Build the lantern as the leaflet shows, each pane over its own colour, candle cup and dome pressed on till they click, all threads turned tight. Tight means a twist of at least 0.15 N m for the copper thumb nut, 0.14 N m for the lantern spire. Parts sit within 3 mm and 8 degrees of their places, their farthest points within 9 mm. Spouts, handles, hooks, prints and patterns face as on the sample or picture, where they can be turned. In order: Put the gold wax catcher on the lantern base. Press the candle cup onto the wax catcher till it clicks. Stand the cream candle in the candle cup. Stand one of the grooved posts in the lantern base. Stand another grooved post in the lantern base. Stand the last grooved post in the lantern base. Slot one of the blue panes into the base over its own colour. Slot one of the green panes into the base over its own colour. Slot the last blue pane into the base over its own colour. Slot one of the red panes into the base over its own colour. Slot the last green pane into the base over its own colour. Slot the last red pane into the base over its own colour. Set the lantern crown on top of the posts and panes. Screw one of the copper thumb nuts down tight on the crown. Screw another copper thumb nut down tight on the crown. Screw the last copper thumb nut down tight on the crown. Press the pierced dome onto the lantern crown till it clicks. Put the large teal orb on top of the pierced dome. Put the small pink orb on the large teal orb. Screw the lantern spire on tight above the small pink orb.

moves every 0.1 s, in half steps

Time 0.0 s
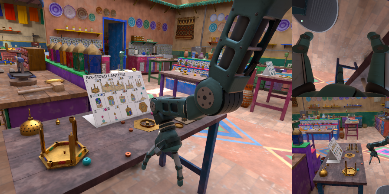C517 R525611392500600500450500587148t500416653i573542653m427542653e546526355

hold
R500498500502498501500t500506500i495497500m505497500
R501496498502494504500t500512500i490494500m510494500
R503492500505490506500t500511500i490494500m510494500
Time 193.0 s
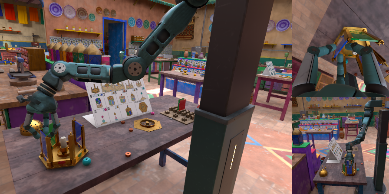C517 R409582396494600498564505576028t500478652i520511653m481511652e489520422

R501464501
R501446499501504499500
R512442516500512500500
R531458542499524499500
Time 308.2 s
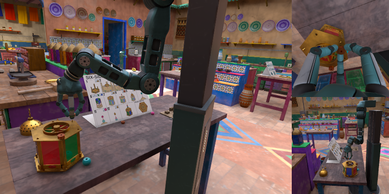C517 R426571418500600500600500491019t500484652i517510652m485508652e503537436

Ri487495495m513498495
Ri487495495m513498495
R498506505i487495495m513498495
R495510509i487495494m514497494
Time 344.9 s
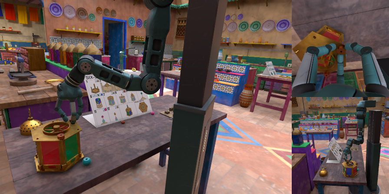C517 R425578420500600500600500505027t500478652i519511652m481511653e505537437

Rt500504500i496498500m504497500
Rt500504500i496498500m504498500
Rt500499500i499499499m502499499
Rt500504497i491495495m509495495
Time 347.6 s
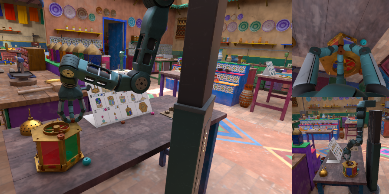C517 R426578421500600500547500412020t500484650i517510652m483510652e493536431

R499498498t500498500i501501500m499500500
Rt500498500i501500500m499501500
Ri501501500m498501500
Rt500499500i501500499
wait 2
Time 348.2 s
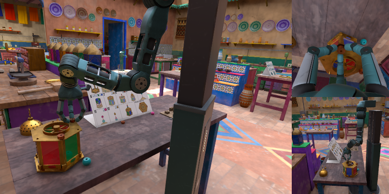C517 R425578420500600500547500412024t500481650i519511651m482511652e492536431

hold
R500492500
R500482500m499501500
R501466502500502504500t500499501m498501500
R504450505498506512500t500497501i501501501
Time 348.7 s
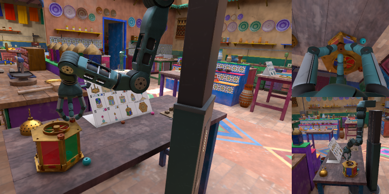C517 R425575420500600500546500411025t500481650i519511651m481511652e492536430

R516454528498512512500t500496502
R535472563499518507500t500496501i502501501
R549490590501522502500
R555498598500524500500
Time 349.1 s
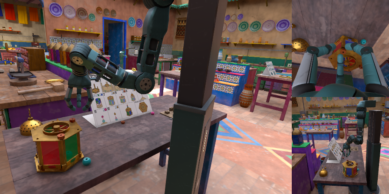C517 R432567432493600499535502406030t500477652i520512652m480512652e499537435

R558502597501524497500
R560508594501524497500
R560514590503524497500
R561522587502524495500
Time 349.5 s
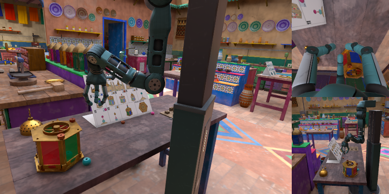C517 R442568450494600500520501402031t500476652i521512652m480512652e511537438

R561530587501524493500
R560540585499524494500
R557548584500524496500
R554554581501524497500
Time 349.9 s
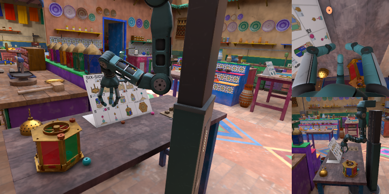C517 R457576470498600500500500400031t500476652i521512652m480512652e519537435

R551560580501524497500
R548564577501524497500
R543568571501524497500
R534568559502522499500
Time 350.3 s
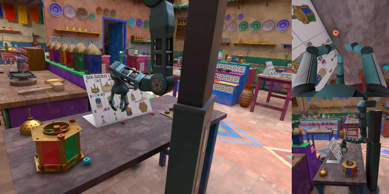C517 R467588485500600499485499401031t500476652i521512652m480512652e518537431

R522560541502516499500
R510546519502508499500
R502530506
hold
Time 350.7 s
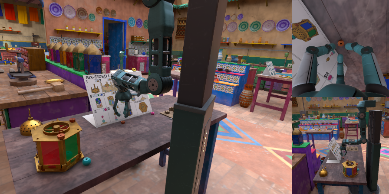C517 R471600492500600500475500403031t500476652i521512652m480512652e516537431

hold
R499500498500500500500
hold
R500504500t500496500i504502500m496502500
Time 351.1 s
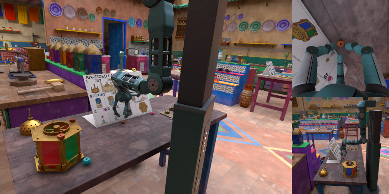C517 R471600492500600500475500403031t500476652i521512652m480512652e516537431

R500512500
R500524500500502500500
R500534500
R500538500
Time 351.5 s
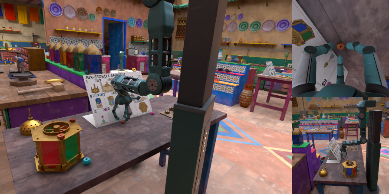C517 R471606491500600500474500403039t500472652i524514652m476514652e515537432

R500534500
R500526500
R498518501
R500512500
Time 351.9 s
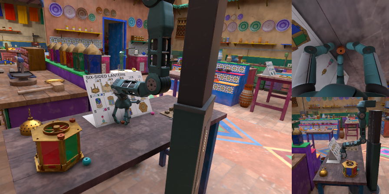C517 R471611492500600500474500403039t500472652i524514653m476514652e515537433

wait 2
Rt500502500i498499500m502499500
Rt500504500i496498500m504498500
hold
Rt500504500i496498500m504498500
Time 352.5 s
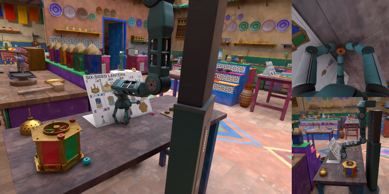C517 R471611492500600500474500403034t500475652i522513652m478513652e514537433

Rt500504500i496498500m504498500
Rt500504500i496498500m504498500
Rt500504500i496498500m504498500
Rt500504500i496498500m504498500
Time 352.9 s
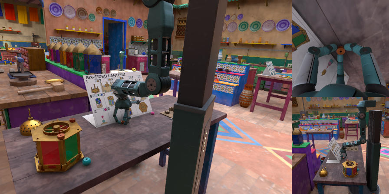C517 R471611492500600500474500403025t500480652i518511652m482510652e514537433

Rt500504500i496498500m504498500
Rt500500499i499499499m501499499
Rt500503498i494497497m505497497
Rt500506497i490494495m509495495
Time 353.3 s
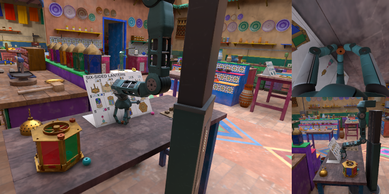C517 R471611491500600500474500403022t500481652i517510653m483510653e514537433

Rt500508497i489494495m511494495
hold
hold
R500488500500498500500
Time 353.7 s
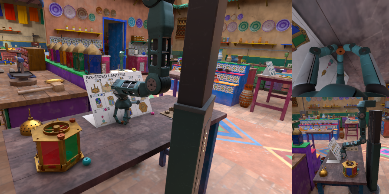C517 R471611492500600500474500403019t500483652i516509652m485509652e514537433

R497476499500494500500
R486462493500484500500
R473450483500476500500
R458444472500468500500
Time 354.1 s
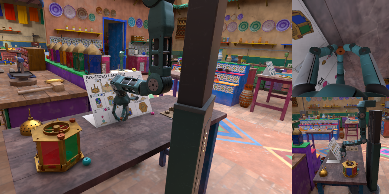C517 R468604490500600500484500401019t500483652i516509652m485509652e516537432

R445444463500464500500
R438444457500462500500
R436446456498462501500
R436450456498462501500
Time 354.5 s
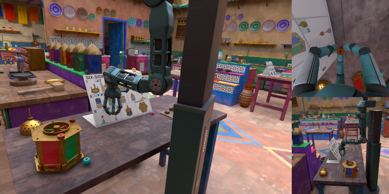C517 R457593482500600501508501400019t500483652i516509652m485509652e516537434

R437452453498462501500
R437454449498462501500
R436458447498462501500
R436462442500462500500
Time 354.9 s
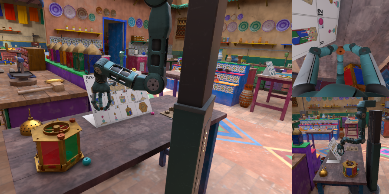C517 R442582471500600500539500408019t500483652i516509652m485509652e511537437

R437466440500462500500
R438468437498462501500
R440470436498464501500
R443474433498464501500
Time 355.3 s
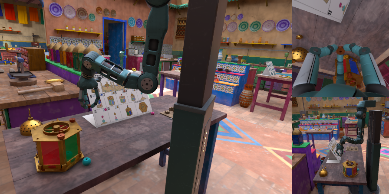C517 R429575457500600500563500422019t500483652i516509652m485509652e503537438

R446478429498462501500
R447480427498462501500
R448482424500462500500
R452484423500462500500
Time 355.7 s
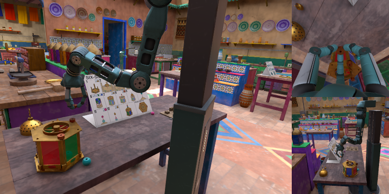C517 R419571444500600500580500440019t500483652i516509652m485509652e493536437

R455486419498462501500
R459488418498462501500
R460490415498462501500
R464492415498464501500
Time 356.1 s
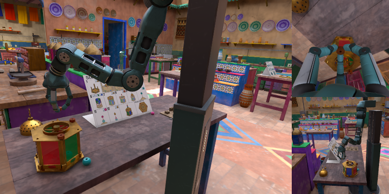C517 R408568424500600500595500468019t500483652i516509652m485509652e485534432

R469494416498464501500
R470494415498462501500
R472496414500462500500
R476504423500464500500
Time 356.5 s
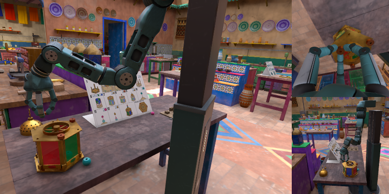C517 R402567408500600500600500492019t500483652i516509652m485509652e478531426

R481512441498470501500
R490520467498480501500
R497522488498488501500
R500516500
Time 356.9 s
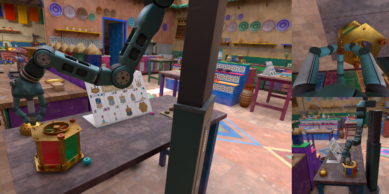C517 R399571397500600500599500512019t500483652i516509652m485509652e476530424

hold
R501500502
hold
R501500502i491494495m509493495
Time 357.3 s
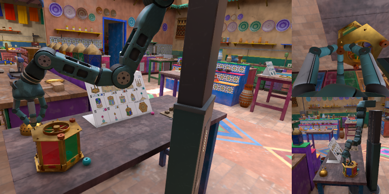C517 R399572397500600500599500512019t500483652i516509652m485509652e476530424

R499504507
R497510512i491494495m509493495
R497514512i491494495m509493495
R498514510i491494496m509493495
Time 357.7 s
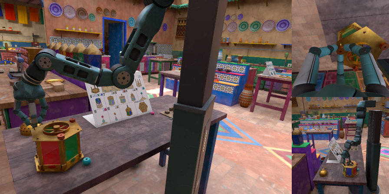C517 R399574399500600500599500512019t500483652i516509652m485509652e476530425

R500512504i491494496m509493495
R500510500i491494496m509493495
R500510500i491493495m509493495
R500512500i491493495m509493495
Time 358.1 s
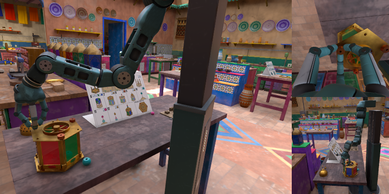C517 R398576400500600500599500512019t500483652i516509652m485509652e476530425

R500512500i491493495m509493495
R500508500i491493495m509493495
R500504500i491493495m509493495
R501502502i491494495m509493495
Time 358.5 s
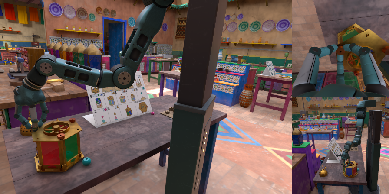C517 R398578400500600500599500512019t500482652i516509652m485509652e477530425

Ri491494495m509493495
Ri492494496m509493495
Rt500506498i494495497m507495497
R501498502t500502499i498498499m502498499
R503492503t500499500i501500500m499500500
Rt500499500i501501500
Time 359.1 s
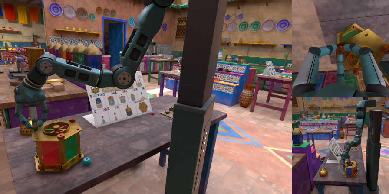C517 R399577400500600500599500512022t500480652i516509652m483510652e477530426

R503496507t500499500i502501500m499501500
R512496528t500499500i503501500m498501500
R516498543t500498499m498501499
R497500519i502501500m499501499
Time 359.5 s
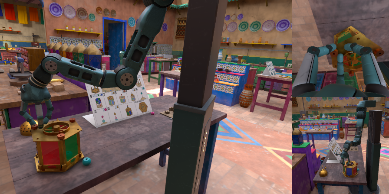C517 R401577406500600500599500512027t500478652i519511652m481511652e479532428

R471500482t500499499
R451498462t500499500i502501500m498501500
R448498464
R484500472m505497499
